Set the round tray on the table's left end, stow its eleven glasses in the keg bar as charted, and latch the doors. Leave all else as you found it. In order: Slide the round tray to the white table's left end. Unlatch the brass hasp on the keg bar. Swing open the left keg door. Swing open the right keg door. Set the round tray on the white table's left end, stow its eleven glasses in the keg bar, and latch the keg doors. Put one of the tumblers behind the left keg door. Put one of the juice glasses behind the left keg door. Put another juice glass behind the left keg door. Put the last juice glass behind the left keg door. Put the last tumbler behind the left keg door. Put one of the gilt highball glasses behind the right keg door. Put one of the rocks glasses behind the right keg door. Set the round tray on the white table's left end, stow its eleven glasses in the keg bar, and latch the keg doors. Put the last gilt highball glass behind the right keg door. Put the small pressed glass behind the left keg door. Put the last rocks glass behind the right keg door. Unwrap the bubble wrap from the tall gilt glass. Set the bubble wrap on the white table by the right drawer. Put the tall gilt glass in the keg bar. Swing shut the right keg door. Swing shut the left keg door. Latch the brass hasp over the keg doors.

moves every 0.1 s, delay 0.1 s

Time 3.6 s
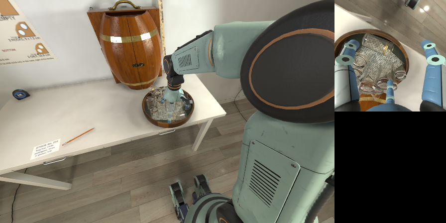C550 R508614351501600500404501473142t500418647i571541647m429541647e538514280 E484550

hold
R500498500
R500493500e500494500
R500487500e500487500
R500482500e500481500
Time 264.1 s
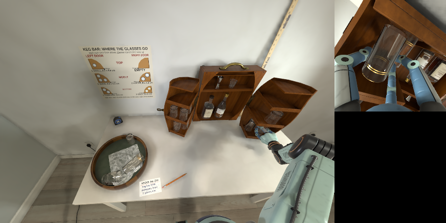C543 R677670387512519598401498513042t500447647i512512651m488513651e624590297 E497543

R500509500
R500509500
R500505500
hold
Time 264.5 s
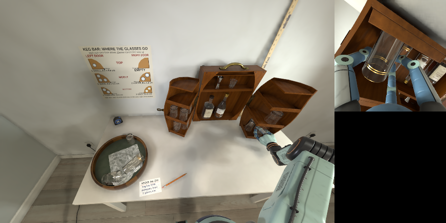C542 R677673387512518598401498513042t500448647i511512651m487514651e625593297 E497543

hold
Rt500488500i506502500m496501500
Rt500484499m494502500
Rt500481497i507502500m493502500
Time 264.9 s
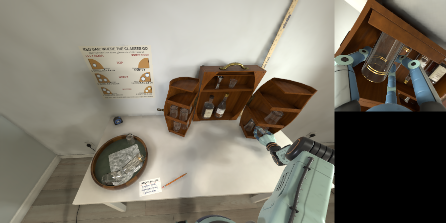C542 R677674387512518598401498513051t500439647i514513650m485514651e625593297 E497543

Rt500494499i506503500m497501500
Rt500505501i502501500m501500500
Rt500513502i500501501m503499500
Rt500508501i501499499m500498498
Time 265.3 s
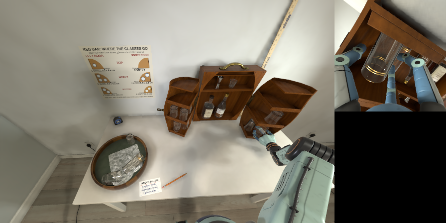C542 R677674387512519598401498513057t500438647i519515651m483515651e625593297 E497543

Rt500503500i503499499m496499499
Rm495499499
Rt500499500i501500499m499499499
hold
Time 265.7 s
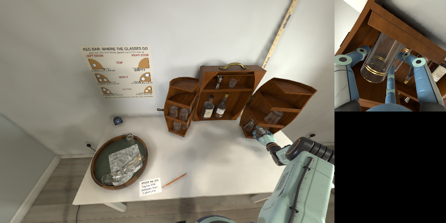C543 R677674387512519598401498513056t500441647i521514649m480514649e625593297 E497543

Ri500500499
R500500498m501499499
R498500490
R496500481m502499498
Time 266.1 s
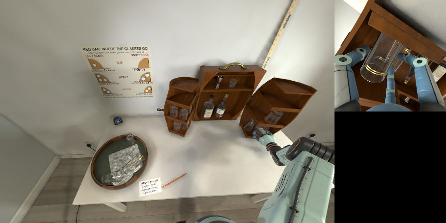C543 R676674385512519598401498513056t500440647i521514648m481513648e625593296 E497543

R493500472500500502500
R488500468500501505500m500499500
R476497473500503511500m498500501
R464495481500504517500i501499499m497500500
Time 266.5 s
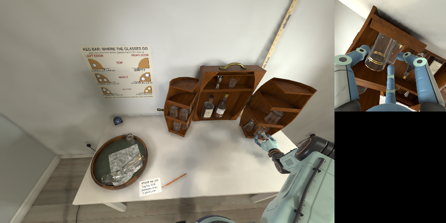C542 R670673373513520597402490515055t500440647i521514648m482512648e626585293 E497543

R454494489501505522500i502499498
R448495494501507524500m498500499
R446495497501508524500
R444496499502508524500
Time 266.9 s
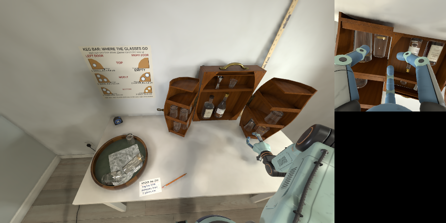C542 R649671369516523596413458525057t500440647i522513647m479512647e618573299 E497543

R444498501502508523500
R444500503502509521500
R446501505502509518500
R446503506502509517500
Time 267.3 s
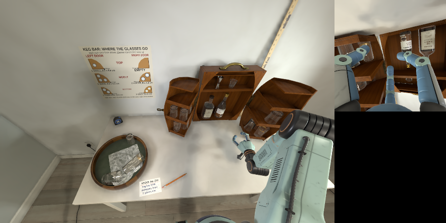C542 R626671370521527594434433534057t500440647i523513647m479512647e603568309 E497543

R445504507502509516500
R446505507502509513500
R446505506503508512500
R446504506503508511500
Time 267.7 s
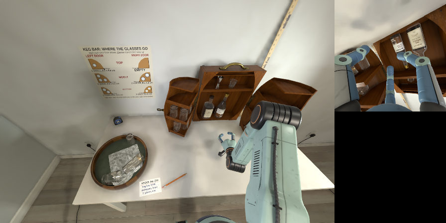C543 R603672373528529592455419539057t500440647i523513647m479512647e583568320 E497543

R445503505503507510500
R444501503504507510500
R445499501505506510500
R446497501506505510500
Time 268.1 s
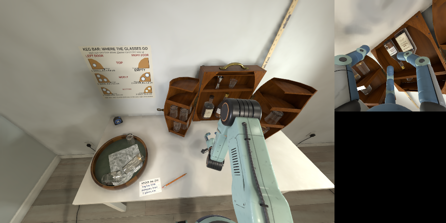C543 R579673374533528590472412538057t500440647i523513647m479512647e558569325 E497543

R447496500506505511500
R446495498506505512500
R446493497506504513500
R446491496507503514500
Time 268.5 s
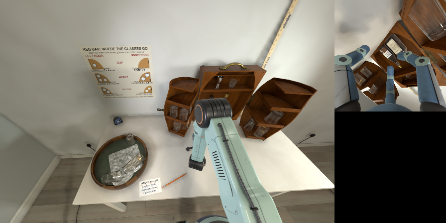C543 R556671373534526590491405531057t500440647i523513647m479512647e534568323 E497543

R447490495507503515500
R447490494507503516500
R447490494507503517500
R446490494508503519500
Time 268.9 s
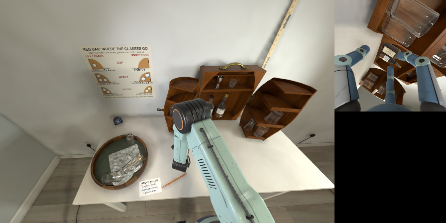C543 R532666371533524591516403520057t500440647i523513647m479512647e515564315 E497543

R448490495508504520500
R448490496507504520500
R447490496507503521500
R446491496507503522500
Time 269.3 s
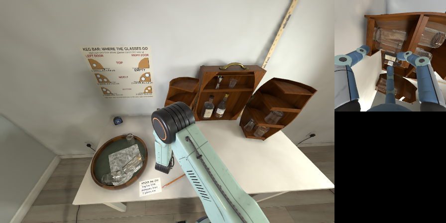C542 R510662369530524592545411508057t500440647i523513647m479512647e501561305 E497543

R446492498507504522500
R446494498507504522500
R446495498507504522500
R446497498507505521500
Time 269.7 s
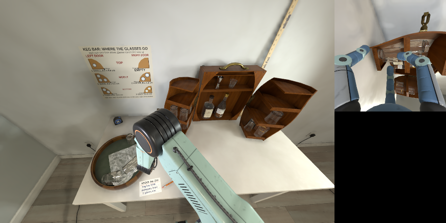C543 R486659368529523593572431495057t500440647i523513647m479512647e491562296 E497543

R446499498507506521500
R446501497507506521500
R446503495506507521500
R447506493505507520500
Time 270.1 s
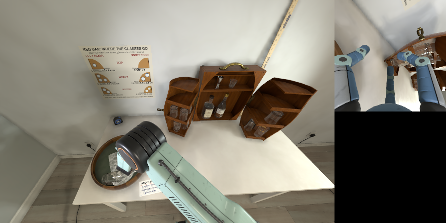C543 R463659366531523592588457481057t500440647i523513647m479512647e481569289 E497543

R447508490504507520500
R449511487504508520500
R450513483503508520500
R455514481502507518500
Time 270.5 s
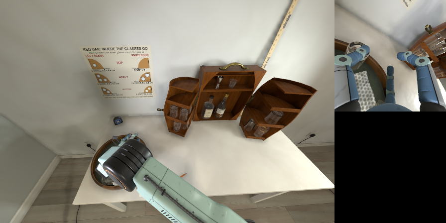C543 R440664361535528589594487468057t500440647i523513647m479512647e472582282 E497543

R473508487501504511500
R491503495
hold
hold
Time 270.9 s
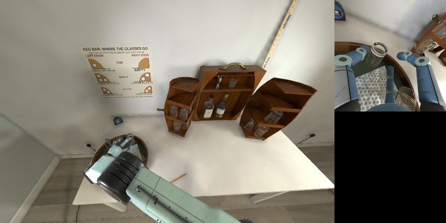C543 R433666357535531588593496464057t500440647i523513647m479512647e469587279 E497543

Rt500491500i494496500m505497500
hold
Ri495497500m504498500
hold
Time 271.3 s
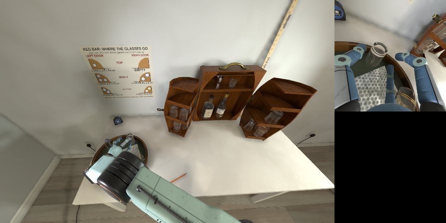C542 R433666357535531588593496464055t500432647i517510647m483510647e469586279 E497543

hold
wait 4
R502511510
R504522519
R506526521
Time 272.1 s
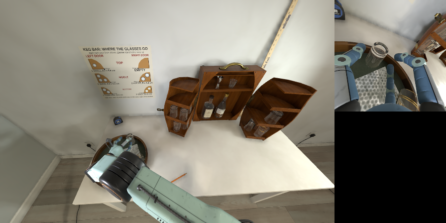C542 R434671361535531588593496464055t500432647i517509647m484510647e469591281 E497543

R506522518500500500500
R505517513
R505513510
R503507506
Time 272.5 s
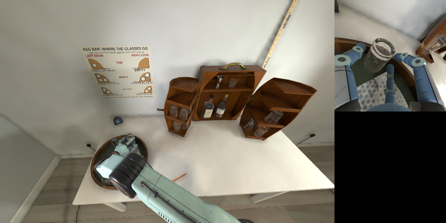C542 R437679368536531588593496464055t500432647i517509647m484510647e471600285 E497543

hold
hold
hold
Rt500517501i494497501m506497501
hold
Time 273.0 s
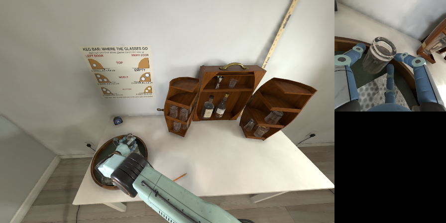C542 R437679368536531588593496464051t500436648i516509647m485509647e471600285 E497543

Rt500515499i494497500m506496500
Rt500514498i493496499m506496499
Rt500516498i493495499m508494498
Rt500520497i494493498m508492497
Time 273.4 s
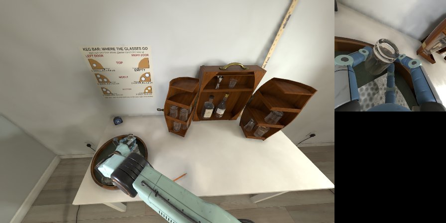C542 R437679368535531588593496464039t500448647i512509649m489509649e471600285 E497543

Rt500522497i493490497m507491496
Rt500523496i493490496
Rt500523496
Rt500523496m505489496
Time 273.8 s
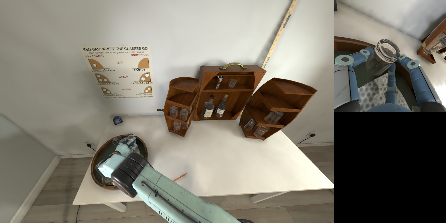C542 R437679368535531588593496464038t500450647i512511650m490511650e471600285 E497543

hold
hold
R501485498
R503470497
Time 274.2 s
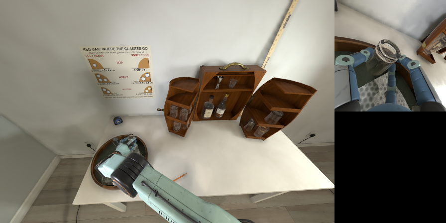C543 R437677368535531588593496464038t500451647i512511650m489511650e471598285 E497543

R510461498500499500500
R519462500
R529463503499498499500
R537466504499497498500
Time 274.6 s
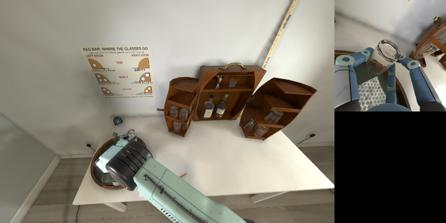C542 R445661368533531589594495467038t500451647i512512650m489511650e476577286 E497543

R542468504499497499500
R543468504498497500500
R543469504498497500500
R543469503499497500500
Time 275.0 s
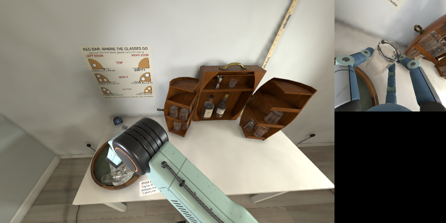C542 R463647369528533590596494472038t500451647i512512650m489512650e488555288 E497543

R544468503499496500500
R544468503498495501500
R543468503499495501500
R543468502499496501500
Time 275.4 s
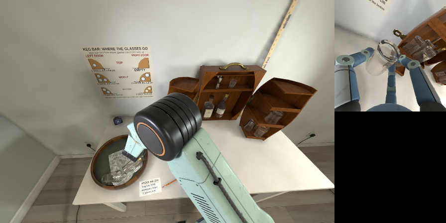C543 R482633371520535591598494480038t500451647i511512650m489512650e505537287 E497543

R543469502499496501500
R543470501500496501500
R543470500500496501500
R544469500500496501500
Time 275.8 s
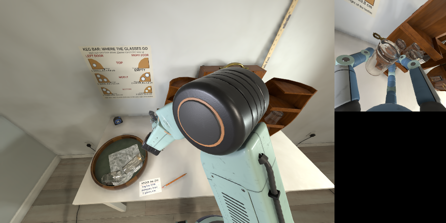C543 R500620371514536592599496487038t500451647i511512650m489512650e523523281 E497543

R544469499501496501500
R544468499501496501500
R543469499501497501500
R542469499501498500500
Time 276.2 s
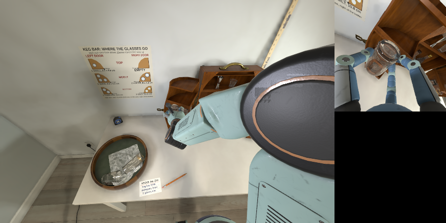C543 R519607370507535593600498493038t500451647i511512650m489512650e540514269 E497543

R542468497502498499500
R539471496502498499500
R525482497501499499500
R509494499
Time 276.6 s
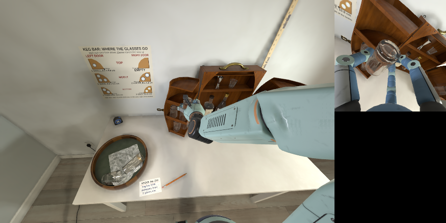C542 R534596369505533594600496496038t500451647i511512650m489512650e549509256 E497543

hold
hold
R504500505500500499500
R508500511500500498500
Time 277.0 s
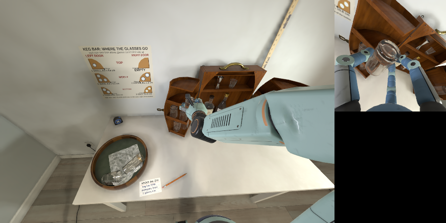C542 R535595370505533594600495496038t500451647i511512650m489512650e549509256 E497543

R507501517
R503501522
R502500525
R501500526
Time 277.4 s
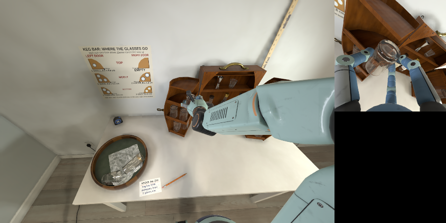C543 R537596379506534594600494496038t500451647i511512650m489512650e548511263 E497543

R501500525
R501499524
R501499523
R501500521
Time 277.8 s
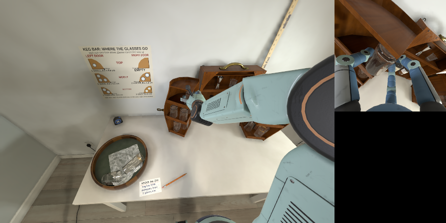C543 R538596390506534594600494496038t500451647i511512650m489512650e547513271 E497543

R501500517
R500500513
R500500507
R500501502
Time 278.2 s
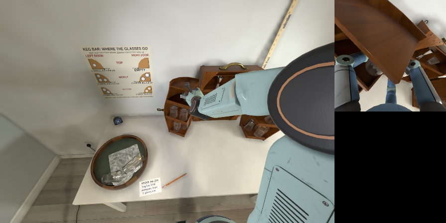C543 R538596396506534594600494496038t500451647i511512650m489512650e546515275 E497543

R500505500
R500510500
R500512500
R500514499
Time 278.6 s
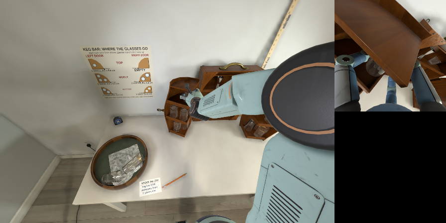C542 R538599396506533594600494496037t500451647i513511651m493513649e546516277 E497543

hold
R500502500
hold
hold
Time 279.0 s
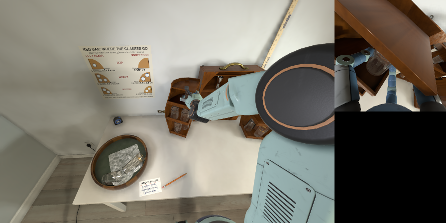C542 R538601396506533594600494496037t500451647i511512650m491512650e546517279 E497543

Rt500489500i507504501m493504501
Rt500482499i506503500m494503500
Rt500480498m494503500
Rt500491499i505502500m494503500
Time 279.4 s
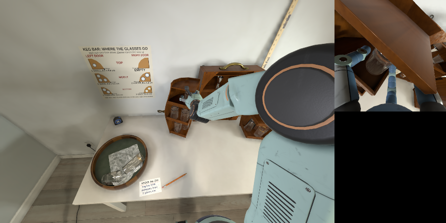C543 R538601396506534594600494496055t500435646i516514650m486515650e546517278 E497543

Rt500504500i504500499m494500499
Rt500508501i505500499m494498499
Rt500507501i504499499m496497499
Ri502499498m498498498
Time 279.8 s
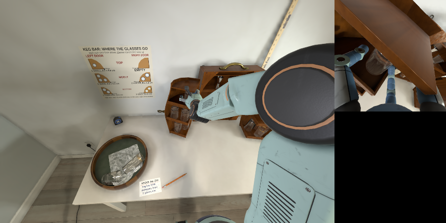C542 R538601396506534594600494496057t500440646i521514649m480514649e546517278 E497543

Rt500502500
Ri499499498
Ri500499499m499499499
hold
Rm500499500
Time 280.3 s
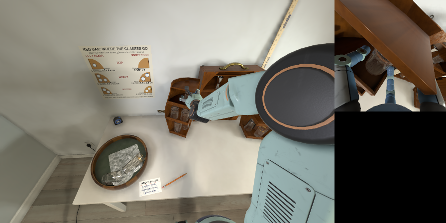C542 R538601396506534594600494496055t500442646i521513647m479513646e546517278 E497543

R500500499
R501498496m500499501
R501496490
R500496480
R499497471
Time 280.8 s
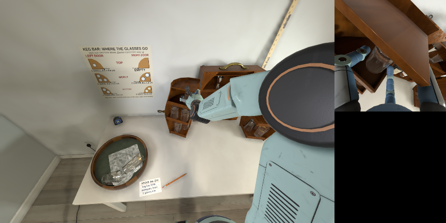C543 R538600392506533594600494496055t500442646i521512647m479512647e546515274 E497543

R498499463500499499500m500500499
R495501460499498498500
R489503462497496495500
R483506469495492491500
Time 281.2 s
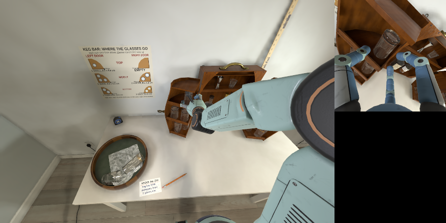C542 R537600377504534594600492498055t500442646i521512647m479512647e547511263 E497543

R474510479492486486500
R468513486490481482500
R465514488490478480500
R464513487491477479500
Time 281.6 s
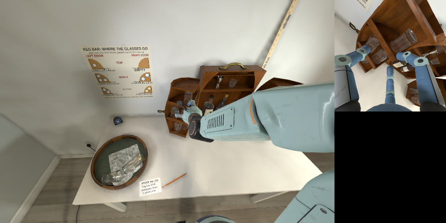C543 R525605367493545589593471522055t500442646i521512647m479512646e547510259 E497543

R465513487492477480500
R466513487493476481500
R466513486493475481500
R468513486494475481500
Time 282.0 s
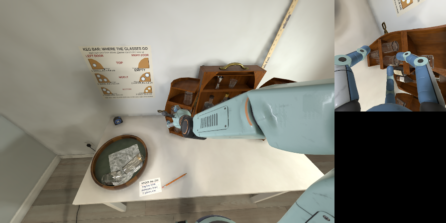C542 R509611361479559578567450555055t500442646i521512647m479512646e546510259 E497543

R468513486495474482500
R468513486495474483500
R469513485495473483500
R468513484495472484500
